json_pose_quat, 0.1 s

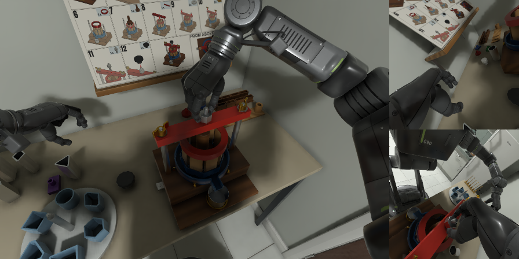R 429 -117 270, 0 0 -100, -52 86 0, 14, tips 15 26 124, 15 67 125, 7 44 70, -9 40 62, -21 39 56. L 520 232 181, 21 -15 -97, -80 55 -26, 44, tips 15 -17 125, 23 -77 126, 6 -76 125, -10 -41 66, -21 -39 60. Base. Head -13 43. Camera 112 -17 578, 65 -16 -74, -22 -98 2
{"right": {"position": [0.429, -0.117, 0.270], "rotation": [0.000, 0.269, -0.963, -0.001], "gripper": 0.014, "thumb": [0.015, 0.026, 0.124], "index": [0.015, 0.067, 0.125], "middle": [0.007, 0.044, 0.070], "ring": [-0.009, 0.040, 0.062], "little": [-0.021, 0.039, 0.056]}, "left": {"position": [0.520, 0.232, 0.181], "rotation": [0.059, -0.461, 0.878, -0.116], "gripper": 0.044, "thumb": [0.015, -0.017, 0.125], "index": [0.023, -0.077, 0.126], "middle": [0.006, -0.076, 0.125], "ring": [-0.010, -0.041, 0.066], "little": [-0.021, -0.039, 0.060]}, "base": [0.000, 0.000, 0.000], "head": [-0.220, 0.758]}

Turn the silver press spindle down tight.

{"right": {"position": [0.429, -0.118, 0.270], "rotation": [0.001, 0.193, -0.981, 0.000], "gripper": 0.000, "thumb": [0.016, 0.033, 0.123], "index": [0.016, 0.060, 0.124], "middle": [0.007, 0.044, 0.067], "ring": [-0.010, 0.041, 0.060], "little": [-0.021, 0.040, 0.055]}}
